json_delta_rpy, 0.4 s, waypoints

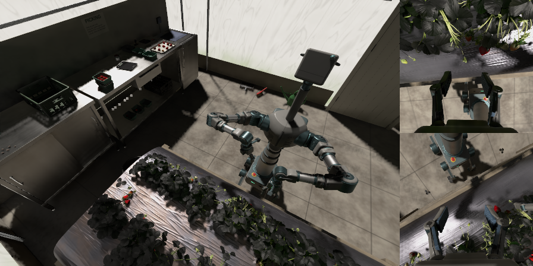R 378 -132 294, -13 20 -97, 41 90 13, 76. L 512 90 188, 28 2 -96, -11 -99 -6, 63. Base. Camera 1135 -26 1360, -54 -36 -76, -55 84 -1

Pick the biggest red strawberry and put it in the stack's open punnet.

{"right": {"position": {"x": 4.9, "y": -21.0, "z": 20.1}, "rotation": {"roll": 5.4, "pitch": 6.8, "yaw": -14.3}}, "left": {"position": {"x": 32.8, "y": -76.1, "z": -77.5}, "rotation": {"roll": 1.6, "pitch": -10.7, "yaw": -4.9}}}
